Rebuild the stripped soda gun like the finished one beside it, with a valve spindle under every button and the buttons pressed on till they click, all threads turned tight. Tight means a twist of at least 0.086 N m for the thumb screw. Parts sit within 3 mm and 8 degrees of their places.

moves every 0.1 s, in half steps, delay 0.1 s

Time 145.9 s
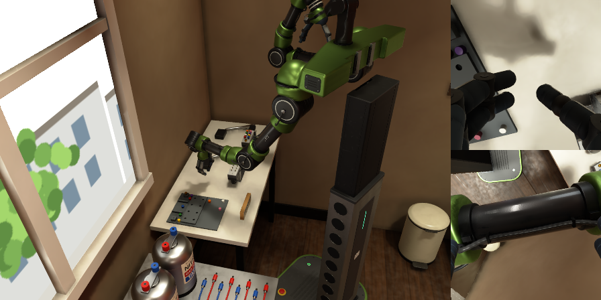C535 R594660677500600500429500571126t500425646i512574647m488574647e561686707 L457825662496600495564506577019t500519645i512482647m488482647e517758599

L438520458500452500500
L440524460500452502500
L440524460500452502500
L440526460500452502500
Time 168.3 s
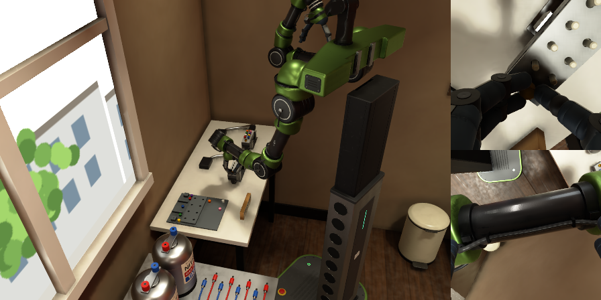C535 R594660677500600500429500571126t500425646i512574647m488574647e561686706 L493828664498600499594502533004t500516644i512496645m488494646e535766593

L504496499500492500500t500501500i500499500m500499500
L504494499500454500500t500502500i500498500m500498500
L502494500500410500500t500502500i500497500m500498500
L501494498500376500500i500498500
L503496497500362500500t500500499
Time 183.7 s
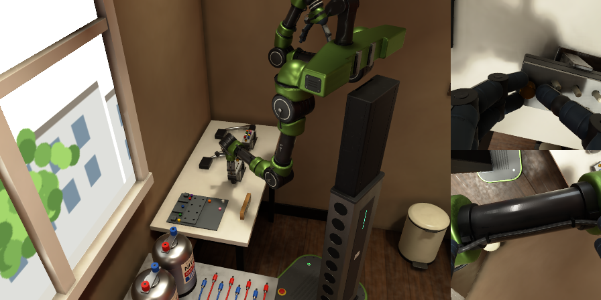C535 R595660677500600500429500571126t500425646i512574647m488574647e561686707 L493828664500600496501504600007t500517645i512494647m488492647e546770580

Lt500498499i500503498m500504498
L502500500t500494497i500505497m500508496
L502500500500500500500t500492497i500506497
L502498500498538500500
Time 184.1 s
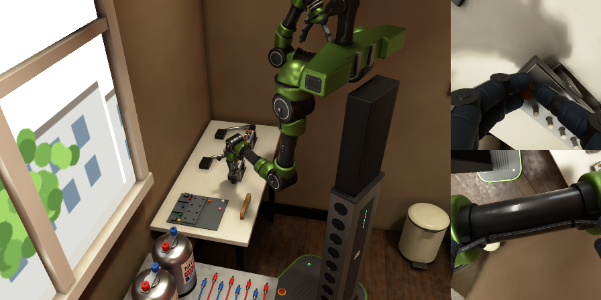C535 R594660677500600500429500571126t500425646i512574647m488574647e561686707 L493828664501600498460502592005t500516644i512496646m488492647e549771577

L501498498498582500500t500497499i500503499m500506498
L501498498500618500500
L502498500502636500500t500496499m500505498
L500498500502642500500
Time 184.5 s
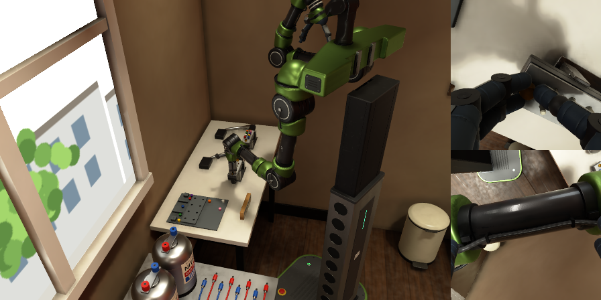C535 R594660677500600500429500571126t500425646i512574647m488574647e561686707 L493828663500600496494504600004t500516644i512497645m488493646e547771579

L500498500502644500500
L500498500501644498500
L500498502501640498500m500503499
L502496501501606498500t500498500i500501500m500501500
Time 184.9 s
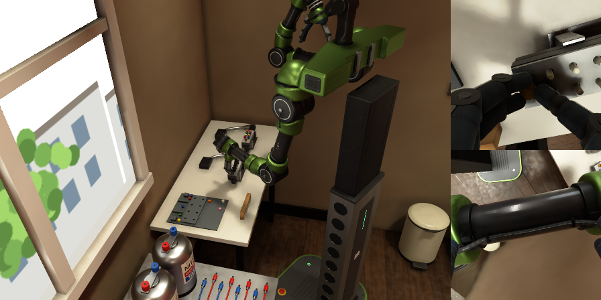C535 R594660677500600500429500571126t500425646i512574647m488574647e561686707 L493828664497600497568504573004t500516645i512497645m488493646e540768587

L504496501t500501500i500499500m500499500
L504494499500488498500t500502500i500498500m500498500
L504494499500426500500t500503500i500498500m500498500
L501494498500384500500
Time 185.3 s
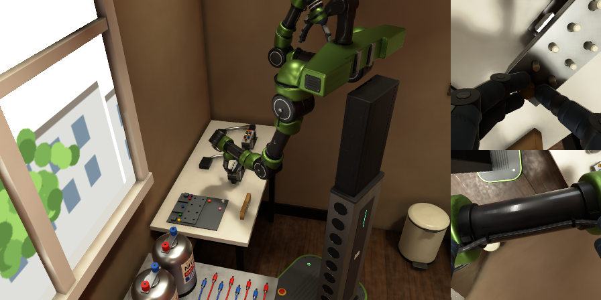C535 R594661677500600500429500571126t500425646i512574647m488574647e561686706 L493828664497600499592503539007t500517645i512495646m488491647e535766592

L503496497500364500500t500501500m500500499
L502498500500358500500t500501500m500500499
L502502501502356500500t500500501i500501501m500503500
L502502501502358501500t500497501i500502501m500504501
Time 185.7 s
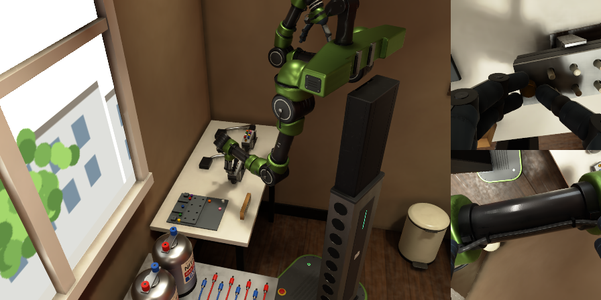C535 R595660676500600500429500571126t500425646i512574647m488574647e561686706 L493828664499600496545504589009t500518645i512494646m488491646e542769584

L502502501502360501500
L502500501503394503500t500499501i500499500m500499500
L502500500503436503500t500499499i500503498m500504498
L502500500502474501500t500495497i500506497m500507496
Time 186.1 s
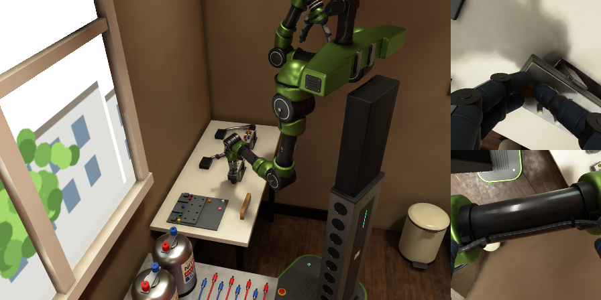C535 R595660677500600500429500571126t500425646i512574647m488574647e561686707 L493828664501600497470504595006t500516646i512495647m488491648e548771578

Lt500494497m500509496
L501498498500530500500t500495498i500504498m500507497
L501498498500574500500m500507497
L501498498500612500500t500496499i500503499
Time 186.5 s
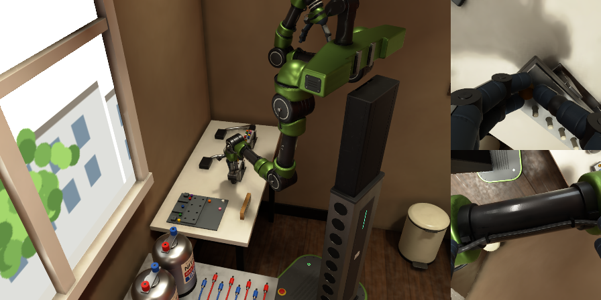C535 R594660677500600500429500571126t500425646i512574647m488574647e561686707 L493828664501600497463503593004t500515644i512497646m488492647e549771578

L500498500502634500500m500505498
L502498500502642500500
L500498500502646500500
L500498500501646498500t500494498m500505498
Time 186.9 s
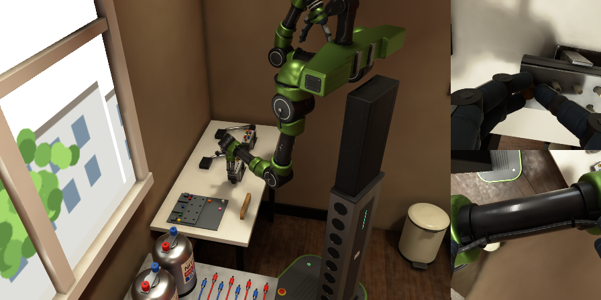C535 R594660677500600500429500571126t500425646i512574647m488574647e561686707 L493828664499600497529504595004t500516645i512497646m488493646e544770582

L500498500501644498500t500493497i500503499m500506498
L502496500501614498500t500497499i500501500m500503499
L504496499500568498500t500501500i500499500m500499500
L504494499500502500500t500502500i500498500m500498500
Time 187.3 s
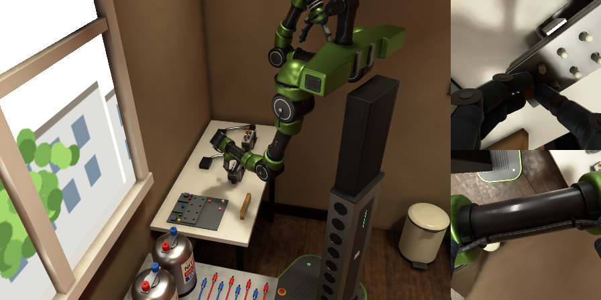C535 R595661677500600500429500571126t500425646i512574647m488574647e561686707 L493828664497600499589503546004t500516645i512497646m488493647e536767591

L502494500500438500500t500503500i500497499m500497499
L501494498500390500500t500503500
L503496497500366500500t500501500i500498500m500498500
L504498499500358500500i500498500
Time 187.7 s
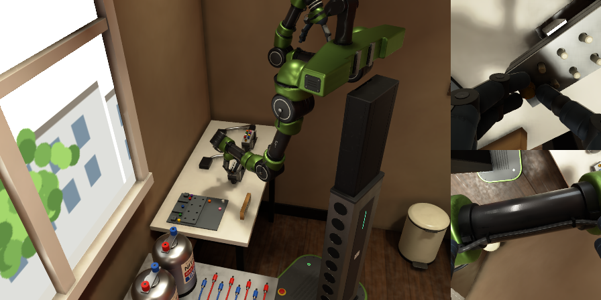C535 R594660677500600500429500571126t500425646i512574647m488574647e561685706 L493828664497600498579503561009t500518645i512495645m488490646e538768589

L502500501502356500500t500502501i500498501
L502502501502358501500i500502501m500504500
L502502501502360501500m500505500
L502500501503386503500m500505500
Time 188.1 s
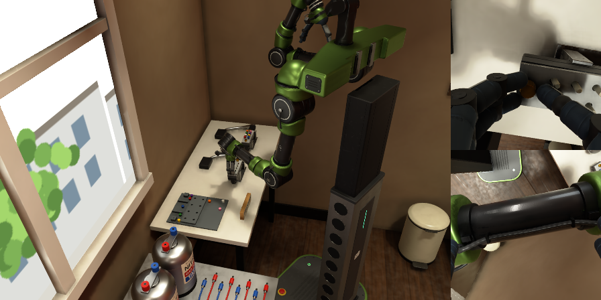C535 R595660677500600500429500571126t500425646i512574647m488574647e561686706 L493828664500600496509504599011t500519645i512493646m488490647e546770581

L500500502505428503500t500501501i500500499m500501500
Lt500497499i500502498m500502498
L502500500t500493498i500505498m500505497
L501500498498522500500t500492497i500506498m500507497
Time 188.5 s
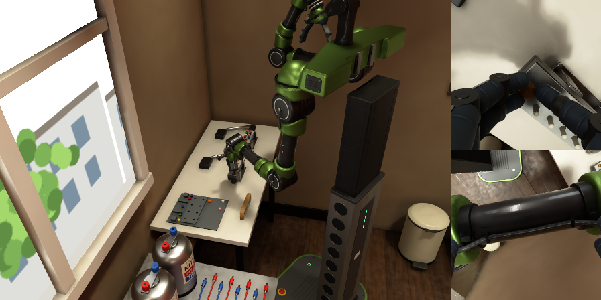C535 R595660677500600500429500571126t500425646i512574647m488574647e561686707 L494828664501600498460502592007t500517645i512495646m488492647e549771577

L501500498498566500500i500506498m500507497
L501498498498606500500i500506497m500508497
L500498498500630500500t500493498
L500498500501640498500i500505498m500506498
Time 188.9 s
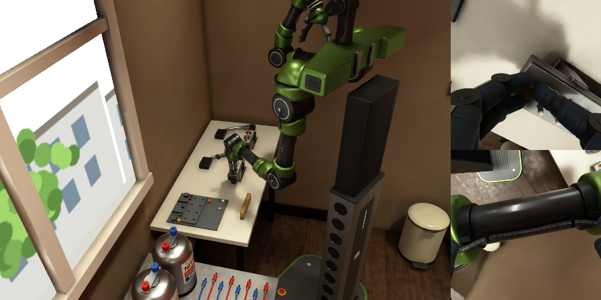C535 R594660677500600500429500571126t500425646i512574647m488574647e561686707 L493828664500600496487504599003t500516644i512497645m488493646e548771579

L500498500503644497500m500505498
L500498500501644498500
L500498500501644498500
L500498500501622498500
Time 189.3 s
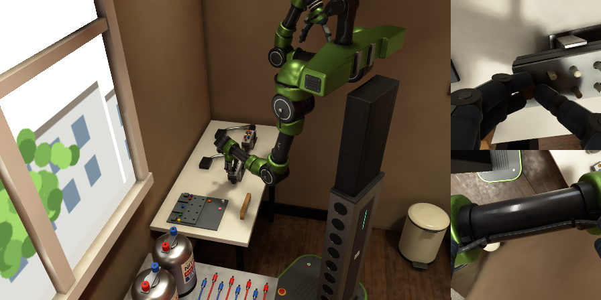C535 R594660677500600500429500571126t500425646i512574647m488574647e561686707 L493828664498600497554504584003t500516645i512497645m488494646e540769586

L502498500501580498500
hold
hold
hold
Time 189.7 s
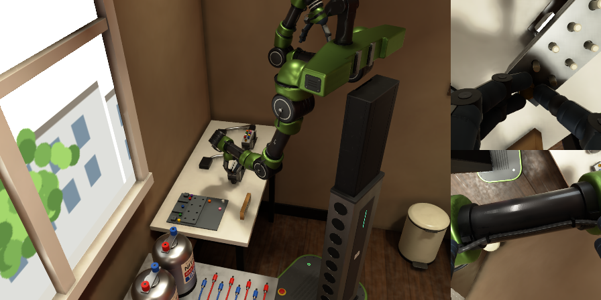C535 R594661677500600500429500571126t500425646i512574647m488574647e561686706 L493828664498600499593502537003t500516645i512497646m488494646e535766592

hold
L501496498t500494498i500504498m500505498
L502496500500492500500t500498499i500502499m500502499
L502494500500454500500t500501500i500499500m500499500
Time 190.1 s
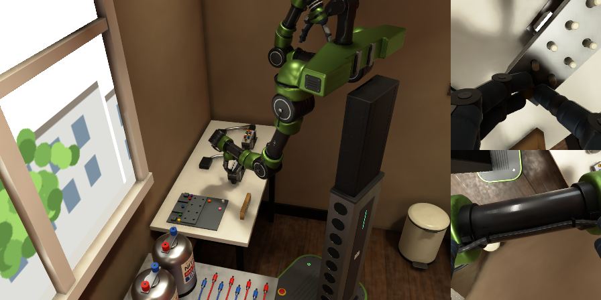C535 R595660677500600500429500571126t500425646i512574647m488574647e561686706 L493828664498600499594502534003t500516645i512497646m488493646e535766593

L502494500500410500500t500502500i500498500m500498500
L501494498500378500500t500503500i500497500m500497500
L503496497500362500500i500497500
L504498499500358502500
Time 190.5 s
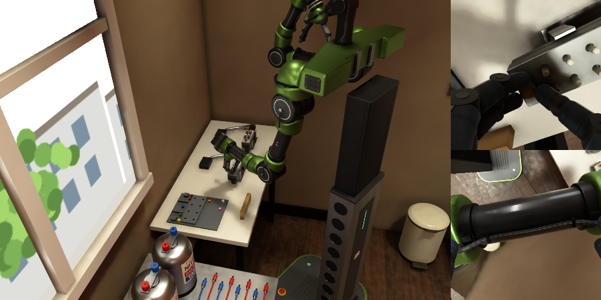C535 R594660677500600500429500571126t500425646i512574647m488574647e561686706 L493828664498600497567503574008t500517644i512495646m488490647e538768588

L504502499500356502500t500502501i500502501m500504500
L502502501502358501500t500502501
L502502501504364501500m500505500
L500500502505402503500t500500501i500501499m500501499
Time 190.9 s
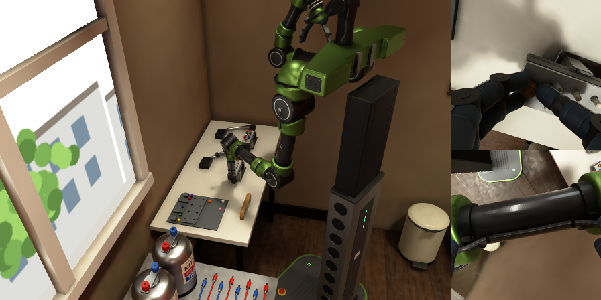C535 R595660677500600500429500571126t500425646i512574647m488574647e561686707 L494828663501600496492504600007t500518645i512495647m488492647e546770580

Lt500496499i500504498m500504498
Lt500491496i500507496m500508495
L502500500500500500500t500489495i500508495m500510495
L501500498500538500500t500490496i500509496m500511495
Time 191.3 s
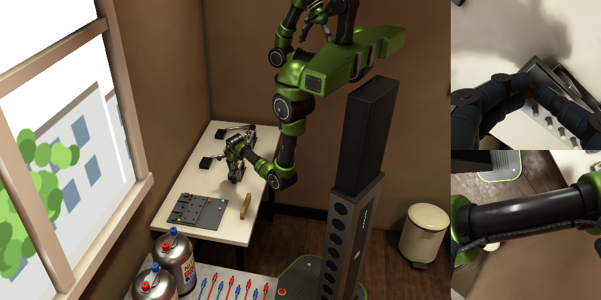C535 R594660677500600500429500571126t500425646i512574647m488574647e561686707 L493828664501600498460502592003t500515644i512497645m488492646e549771577

L501498498498582500500
L501498498500618500500t500495498i500505498m500508497
L500498498500636500500t500495499i500504499m500507498
L500498500501642498500
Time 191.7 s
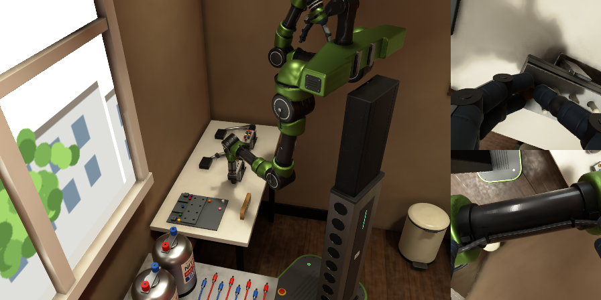C535 R595660677500600500429500571126t500425646i512574647m488574647e561686707 L493828664499600496504504600003t500516644i512498645m488494646e547771579

L500498500501644498500t500493498
L500498502501644498500t500491497i500505498m500507497
L502498501501642498500
L502498500501606498500t500497499i500502499m500503499
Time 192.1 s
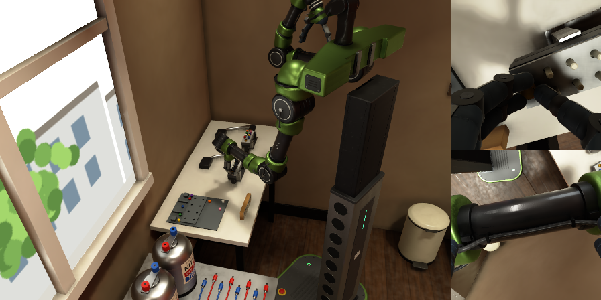C535 R594660677500600500429500571126t500425646i512574647m488574647e561686707 L493828664497600498575504566003t500516644i512498645m488494646e539768587

L504496499501558498500t500501500i500499500m500499500
L504494499500488500500t500502500i500498500m500498500
L504494499500426500500t500504500i500497500m500497500
L504494499500384500500t500503500
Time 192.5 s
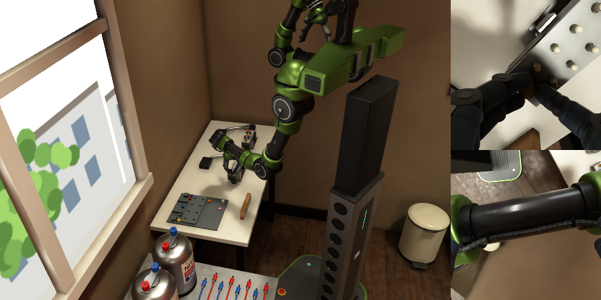C535 R594661677500600500429500571126t500425646i512574647m488574647e561686706 L493828664497600499590503544006t500518644i512497646m488492647e535766592

L503496497500364500500t500501500
L502498500502358500500
L502502501502356501500t500501502i500500501m500502500
L502502501502356501500t500498501i500498501m500505500
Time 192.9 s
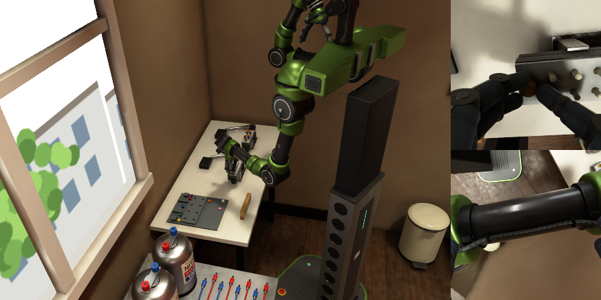C535 R595660676500600500429500571126t500425646i512574647m488574647e561686706 L493828664499600496536504593009t500519644i512495646m488490647e542769584

L502502501502360501500t500497501
L500500502503392503500t500499500m500504500
Lt500498499i500505498m500502498
L500500500t500494497i500509496m500506496
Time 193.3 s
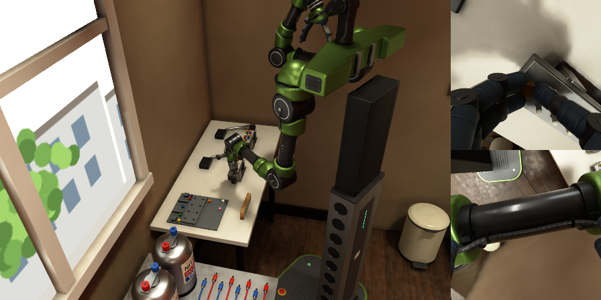C535 R595660677500600500429500571126t500425646i512574647m488574647e561686707 L494828664502600497470504595006t500516645i512493647m488493647e549771578

L500500498500494502500t500490496i500510496m500509495
L501500498500530500500t500490496
L501498498500574500500t500492497i500507497
L500498498500612500500t500491497i500507497
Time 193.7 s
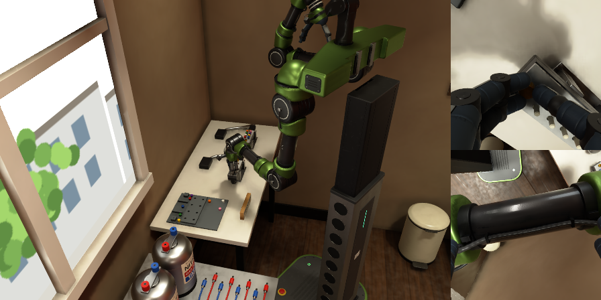C535 R594660677500600500429500571126t500425646i512574647m488574647e561686707 L494828664501600497468503595003t500515644i512496646m488494646e549771578

L500498498502632500500t500490496i500508497
L500498498502642500500
L500498500501646498500i500507497
L498498500501646498500
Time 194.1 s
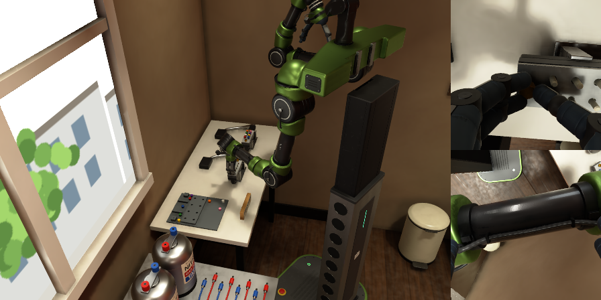C535 R595661677500600500429500571126t500425646i512574647m488574647e561686707 L493828664498600496539504592003t500515644i512496646m488495646e544770582

L498498500501644498500m500507497
L500496500501614498500t500495498i500503498m500503498
L502496500501570498500t500501500i500499500m500499500
L502494500500502498500t500502500i500498500m500498500
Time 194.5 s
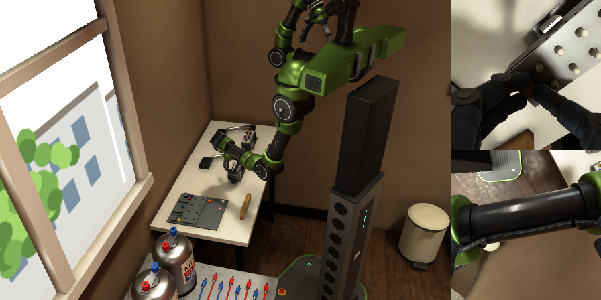C535 R595660677500600500429500571126t500425646i512574647m488574647e561686707 L493828664497600499591503542003t500515644i512496646m488494646e536767591

L502494500500438498500t500503500i500497500m500497500
L502494500498392500500
L503496497500368500500
L504498499500358500500
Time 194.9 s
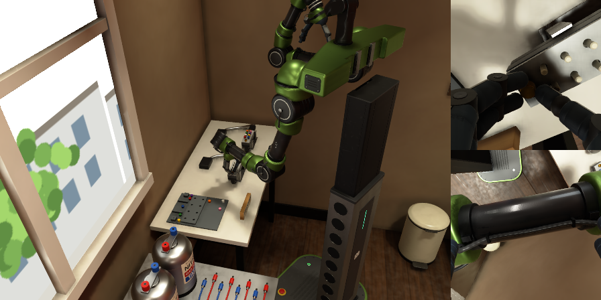C535 R594660677500600500429500571126t500425646i512574647m488574647e561686706 L493828664498600497573503569008t500517644i512493646m488491646e538768589

L504500499502356500500t500503502i500499501m500499501
L502502501502358501500t500498502i500503501m500503501
L502502500502360501500
L500500502503384503500t500496500i500504500m500505500
